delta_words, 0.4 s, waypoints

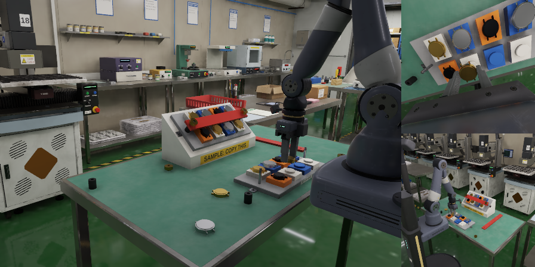R 286 322 920, 0 100 0, 71 0 70, 40. Base. Camera 404, 1 27 96, 100 -3 0

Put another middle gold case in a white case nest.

R right 10 down 20 away 3 tipaway 1 ccw 2 close 11 B500500500
